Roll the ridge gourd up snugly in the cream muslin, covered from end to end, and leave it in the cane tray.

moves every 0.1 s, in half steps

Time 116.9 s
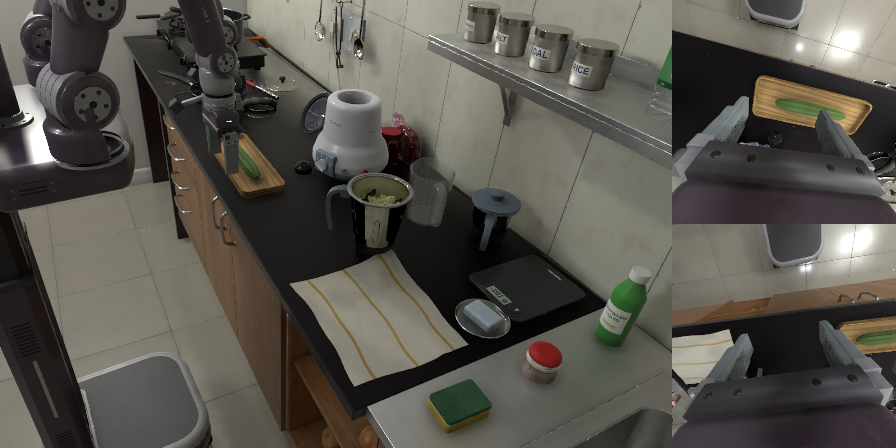C535 R445644510500600500449500586094e425522489 L438646573501600500449500586094e399533559

R498498499 L498498499
B500496499
B501485497
B502469494
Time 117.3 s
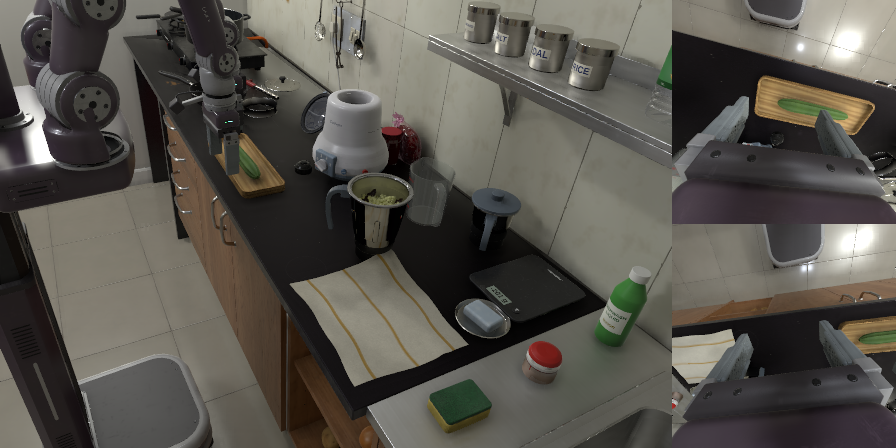C535 R446643507500600499449501586094e427522487 L439647571501600499449501586094e400533557

B503456491
B503446489
B503441488
B503440489
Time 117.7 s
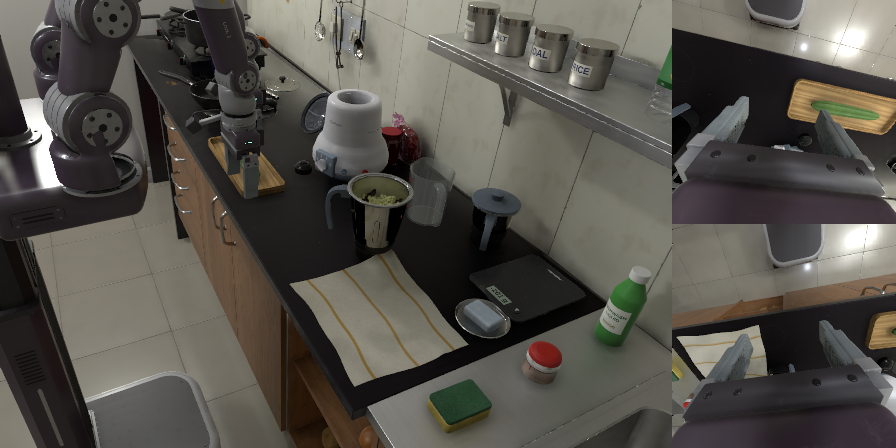C535 R461644484499600500452500588094e438522467 L456646547500600500452500588094e414533538

B503445490
B502454491
B502466493
B501482496
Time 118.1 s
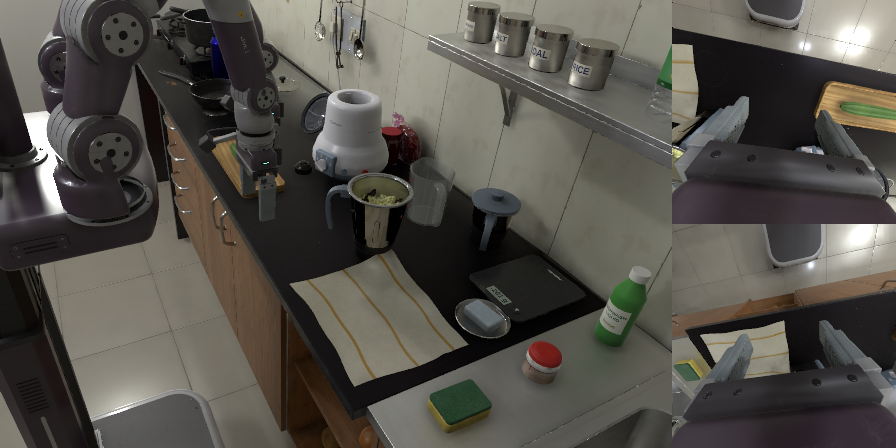C535 R469644468499600500454499589094e448522449 L466646531500600501454500589094e426533521

hold
hold
hold
hold
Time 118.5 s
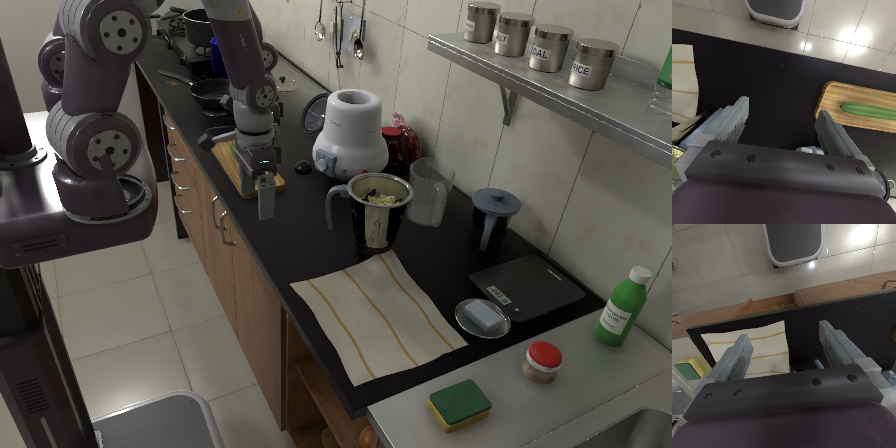C535 R469643468500600500454500589094e449522448 L466647532501600500454500589094e427533520

hold
hold
hold
hold
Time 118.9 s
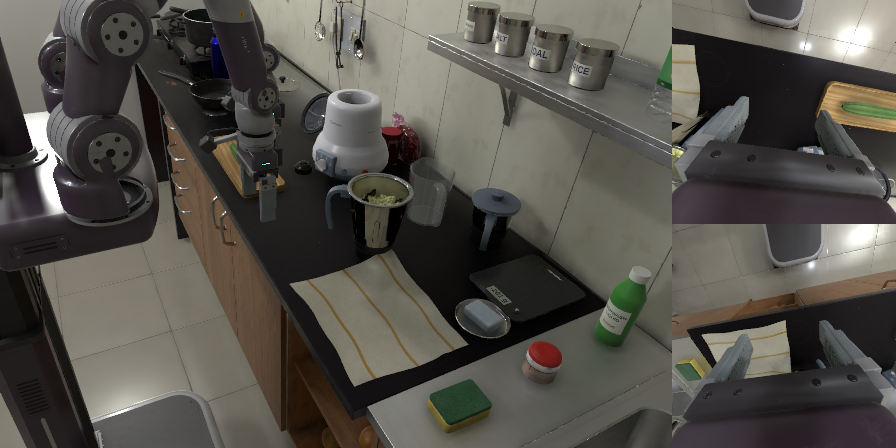C535 R470644467499600500454500589094e449522448 L466646531500600500454500589094e427533519

R497498501500502500500 L496500505500498500500
R503500499500510500500 L491504514500490500500
R510502498500520500494 L487508527500480500497
R517504497500528500500 L482514542500472500500
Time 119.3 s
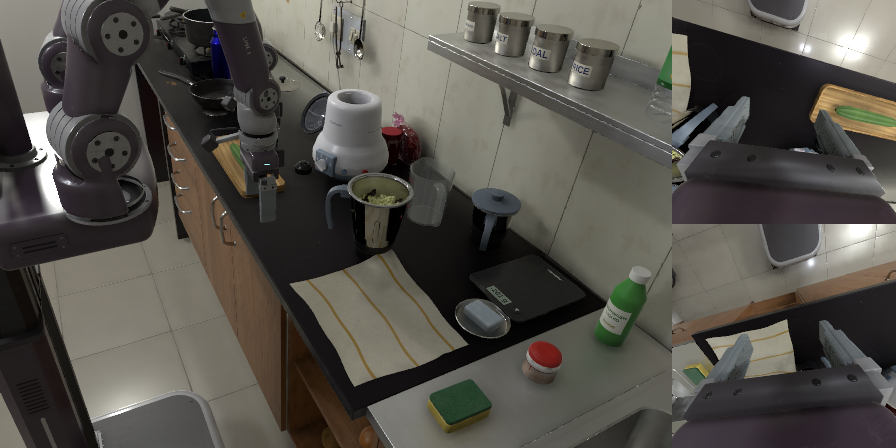C535 R471644467499600500463500593088e450522448 L465648535500600500446500584091e427533521

R520506496500534500490 L480516552500466500500
R521506497501538498500 L478518556500462500500
R519506498501538498496 L477518558500460500497
R520504496500538500500 L475518557503462499500
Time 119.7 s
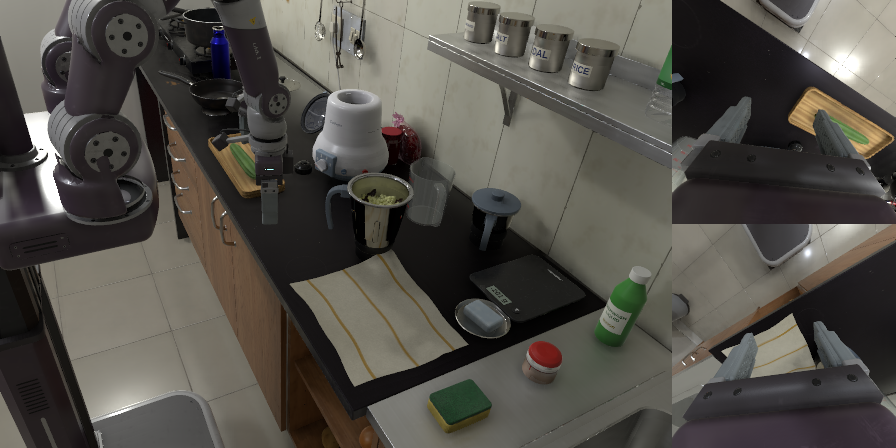C535 R476646467499600500489500599080e453524448 L461652547500600499425501566088e426536529

R521504497500538500496 L476518555503462499500
R520506494498538499500 L476518555502462501500
R520506494499538497496 L478516556502462501496
R521504497501538498500 L478518556502462501500
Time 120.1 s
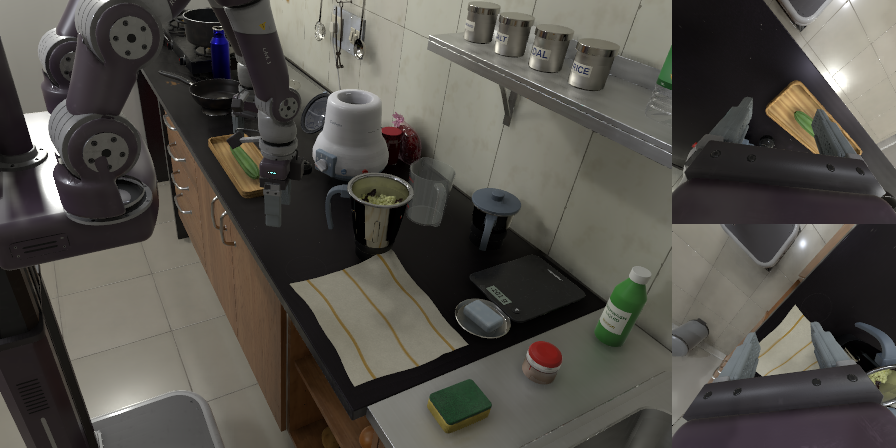C535 R481647466500600500517500598072e456526448 L456656559500600500410500543084e425540537

R521504497501538498496 L478518556500462500500
R521506497500538500500 L478518556500462500500
R520506496500538500496 L478516556503462499497
R521504497501538498500 L476518555503462499500
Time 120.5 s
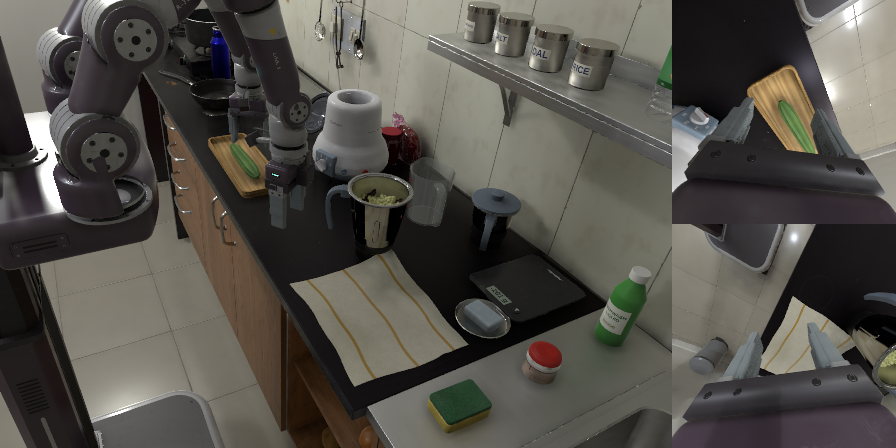C535 R485649466500600500544500590064e460528448 L452660572500600500401500516081e423544546

R520506494501538498496 L476518555502462501500
R520506494500538500500 L478518556502462501500
R520506496500538500496 L478518556502462501497
R521504497500538500500 L478518556500462500500
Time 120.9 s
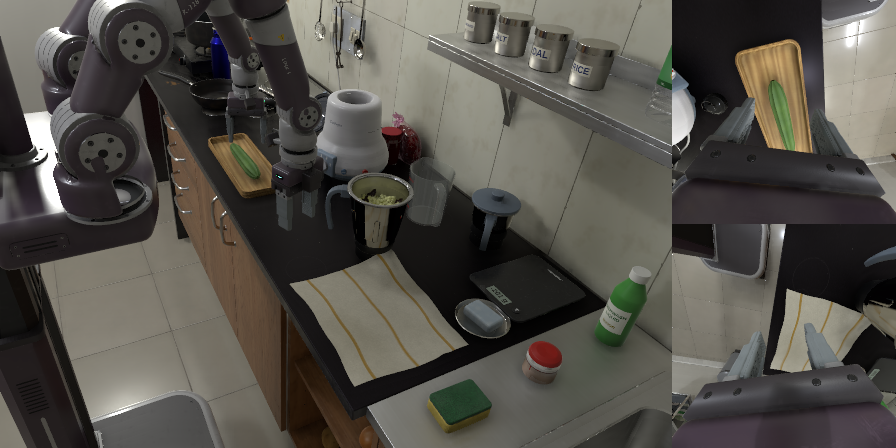C535 R490650465500600500567500574056e463530447 L448665584500600500401500488078e421550553

R522504495501538498496 L478518556500462500500
R522506495501538498500 L476518555502462501500
R520506496500536500500 L477516553502462501497
R518504495500532500500 L481514544503468499500
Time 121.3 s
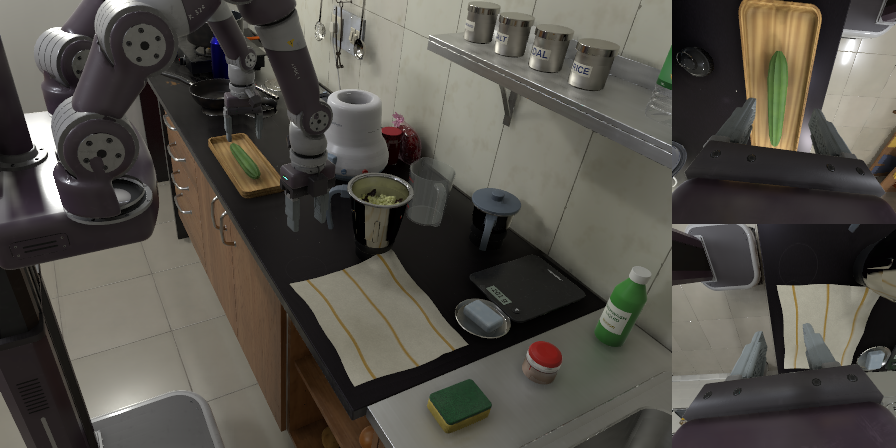C535 R495651465500600500585500553052e466532447 L443669596500600499408500461075e418556561

R513502495498524499500 L486510535503476499500
R506502496499512497500 L492504518502488501500
R501500498501504498497
R499498497500500500497
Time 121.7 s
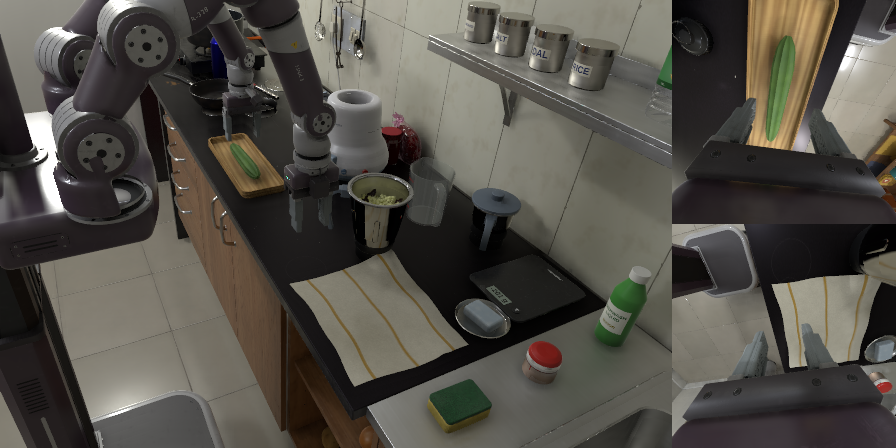C535 R496652464500600500589500546049e467533447 L442670600500600500411500454075e416559563

R499498497500500500500
hold
hold
R499498497
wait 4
R498498495 L498496495
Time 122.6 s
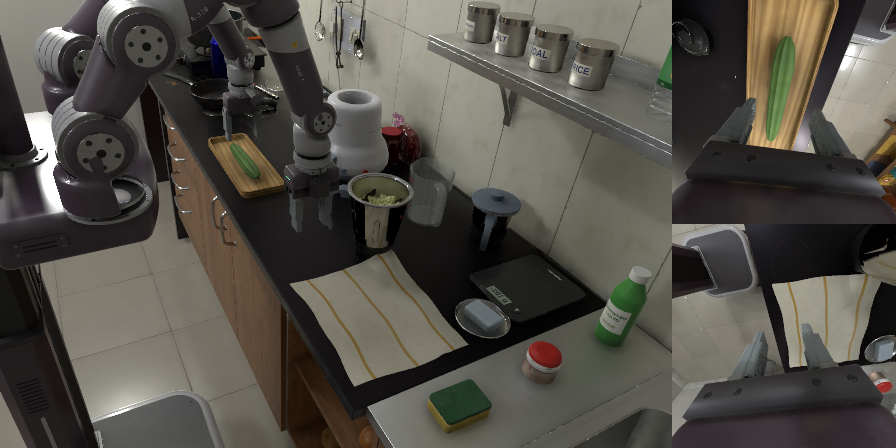C535 R496652464500600500589500546049e467533447 L442670599500600500411500454075e416559563

hold
hold
hold
L498522510500500500496
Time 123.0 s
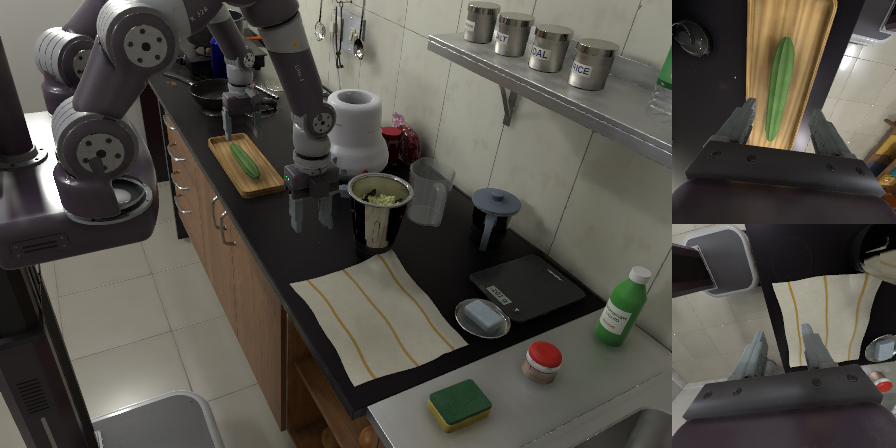C535 R496652464500600500589500546049e467533447 L442670599500600500411500454075e416558563

L495548524
R498498499 L494568531500500500494
L494574531501500498500
L494570522
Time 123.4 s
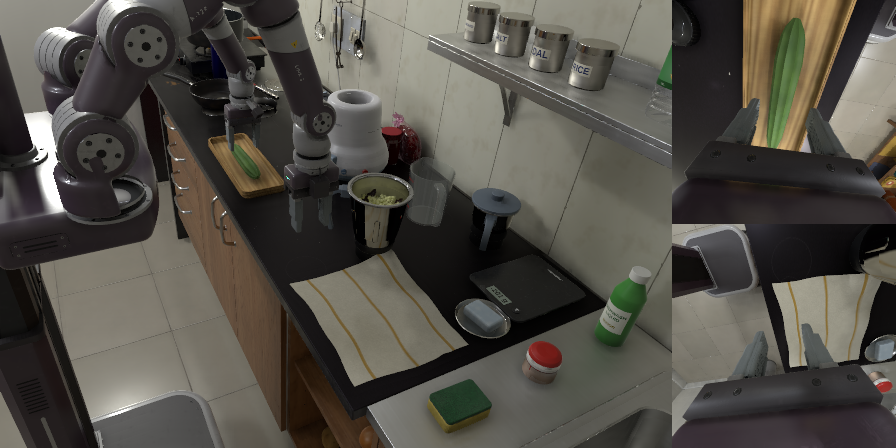C535 R496652464500600500589500546049e466533447 L441680604499600499411499454066e417571568

L496562509
L499554502
L500548500
L500528500
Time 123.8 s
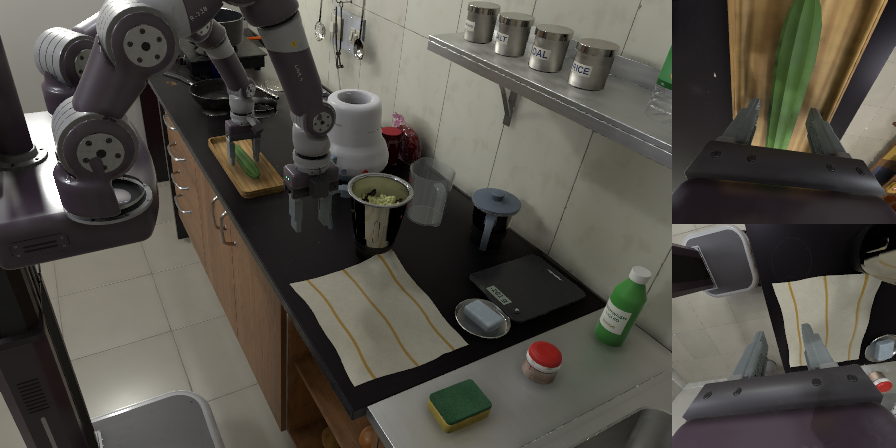C535 R496652464500600500589500546049e466533447 L441695606500600499411500454066e417583570

hold
hold
L499496497500500500494
hold
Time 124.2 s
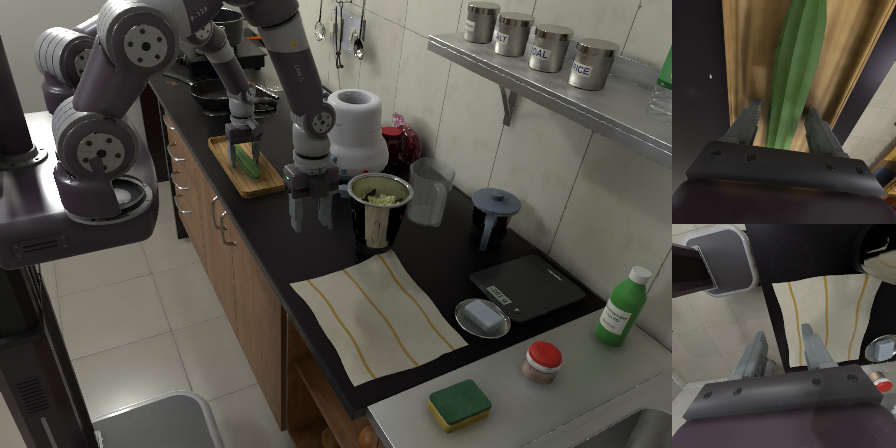C535 R496652464500600500589500546049e466533447 L441696606500600500411500454060e417584570

L499498497500500500494
hold
L499498497500500500494
hold
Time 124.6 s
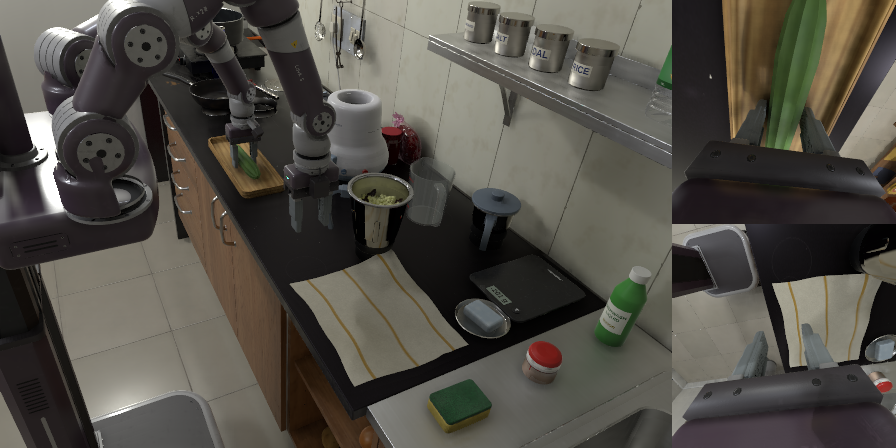C535 R496652464500600500589500546049e466533447 L441696606500600499411500454048e417585570

L499496497501500498494
hold
L499498497500500500494
hold
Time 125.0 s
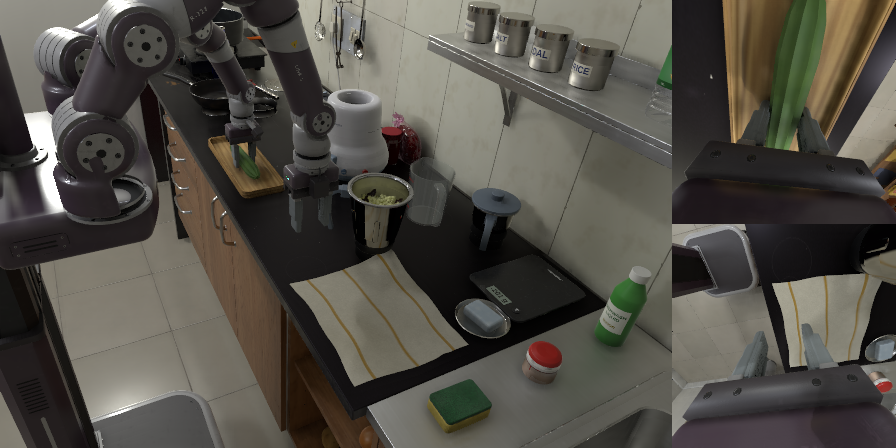C535 R496652464500600500589500546049e466533447 L441696606501600499411500454039e417584570

L498494499502500501494
L498474499
L499450497500500500494
L500432487
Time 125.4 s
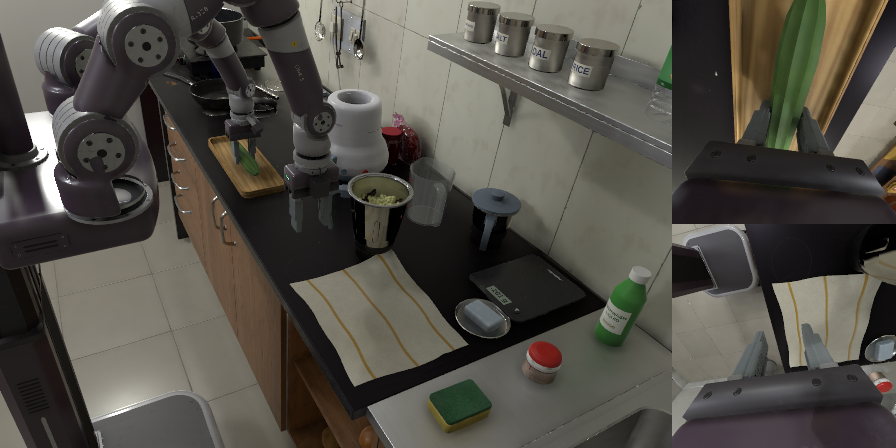C535 R496652464500600499589500546049e466533447 L441692606500600500411500454038e417580569

L498426472
L500440445
L499462418
L499480402
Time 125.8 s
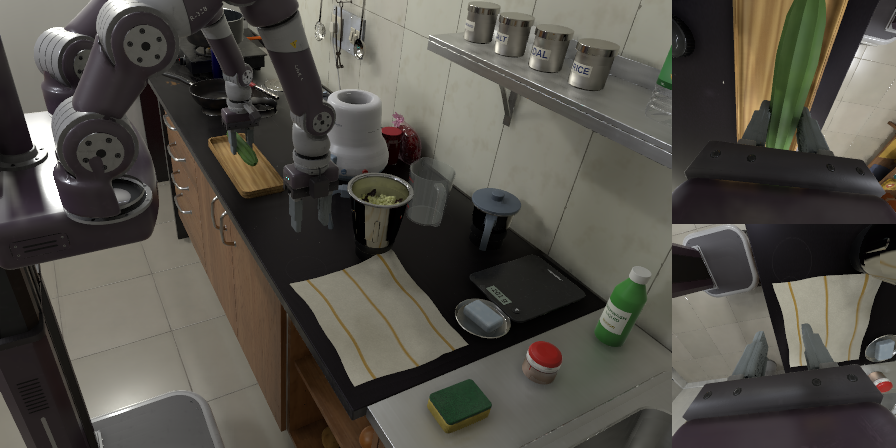C535 R496652464500600499589500546049e466533447 L441680596500600500411501454038e418565564

L499486402
L500490416
L497492437
L496494465
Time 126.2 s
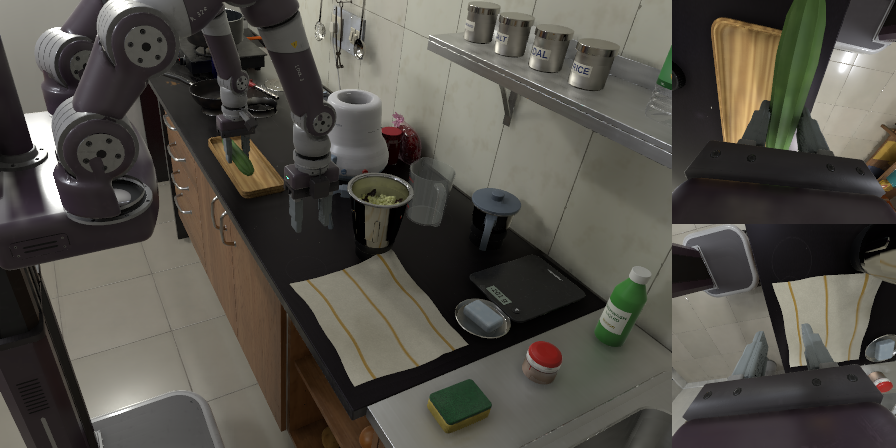C535 R496652464500600500589500546049e466533447 L441679581500600500411500454038e421558557

hold
hold
hold
hold
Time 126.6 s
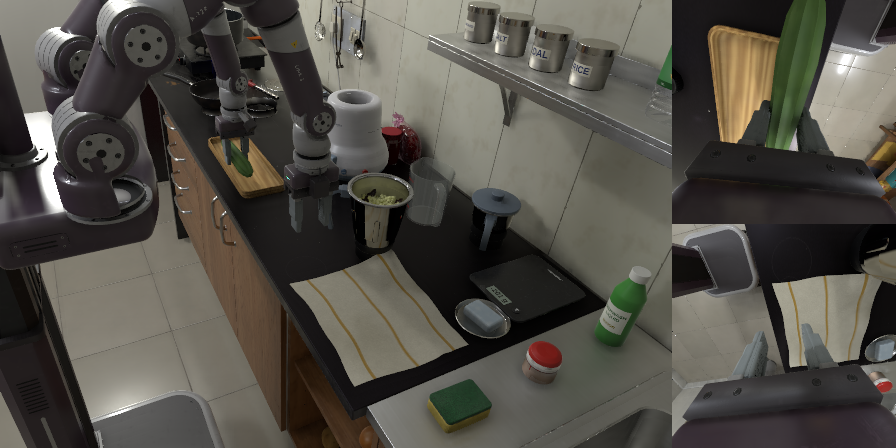C535 R496652464500600500589500546049e466533447 L440679578500600499411500454038e421558556

L499496497
B500497500
B500490500
B499479500
B499468500
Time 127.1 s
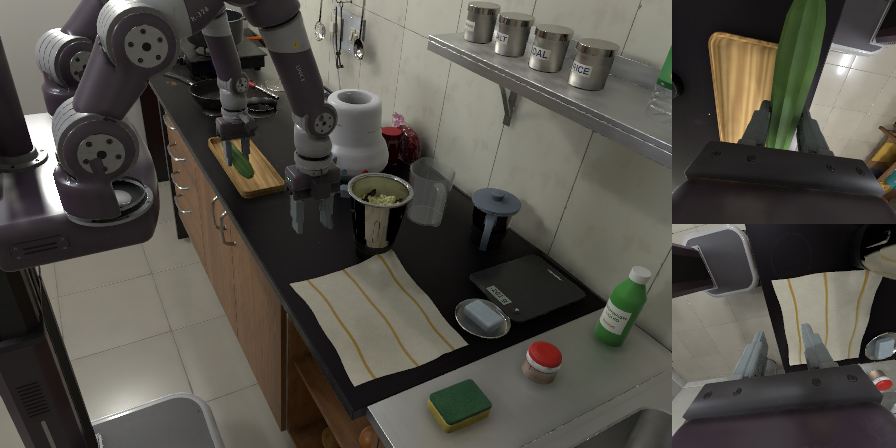C535 R497651461500600499589500546049e468533443 L442679575500600499411500454038e423558553

B498458500
B498449499
B498442499
B498436500
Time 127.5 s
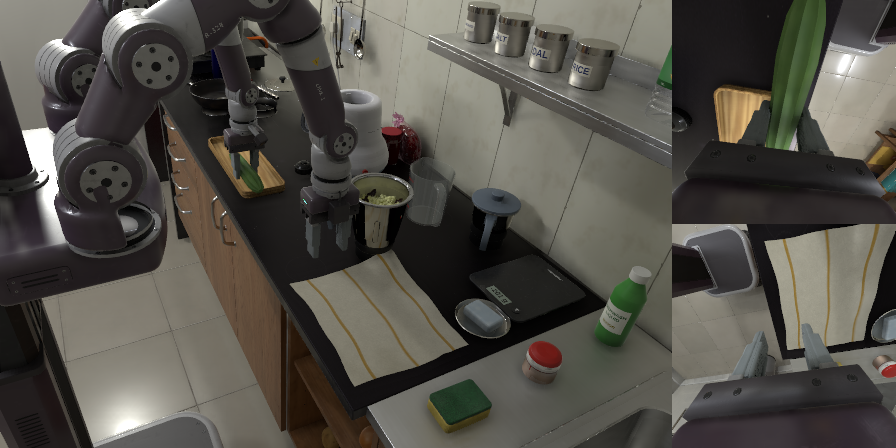C535 R506652441500600500589500546049e477533424 L451678556500600500411500454038e432557534

B498433500
B497431499
B497431499
B498433500
